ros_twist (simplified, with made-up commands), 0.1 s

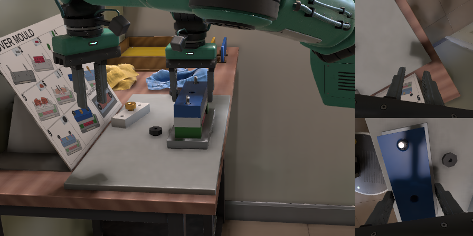R 406 179 949, 0 0 -100, 96 28 0, 71. L 480 468 1024, 0 0 -100, 44 90 0, 30. Base. Camera -40 1187 1298, 41 -85 -34, -91 -42 -3

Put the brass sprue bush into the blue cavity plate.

right_twist: {linear: {x: 0.002, y: 0.005, z: 0.071}, angular: {x: 0.00, y: 0.00, z: 0.00}}
right_gripper: {position: 0.071}
left_twist: {linear: {x: 0.000, y: 0.000, z: 0.000}, angular: {x: 0.00, y: 0.00, z: 0.00}}
left_gripper: {position: 0.030}
cmd_vel: {linear: {x: 0.000, y: 0.000}, angular: {z: 0.00}}
